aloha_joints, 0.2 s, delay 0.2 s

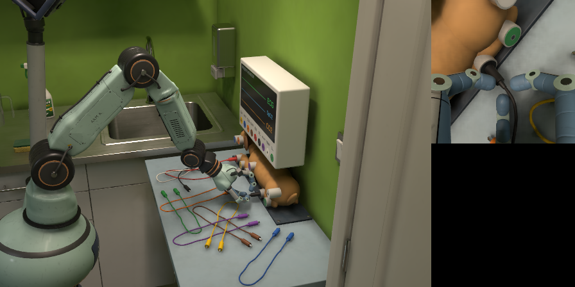R joints -8 34 118 -148 30 -33, 590 25 29, 73 -15 -67, -68 -16 -71, 21, tips 0 -19 132, 16 9 132, -16 9 132. Torso joints 282. Camera 130 -1302 887, 23 88 -43, 97 -25 -1
[-0.144, 0.588, 2.055, -2.576, 0.516, -0.579, 0.15, 0.000, -0.019, 0.132, 0.016, 0.009, 0.132, -0.016, 0.009, 0.132, 0.282]

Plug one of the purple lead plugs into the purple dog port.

[-0.157, 0.484, 2.150, -2.512, 0.504, -0.640, 0.18, 0.000, -0.020, 0.133, 0.018, 0.010, 0.133, -0.018, 0.010, 0.132, 0.282]
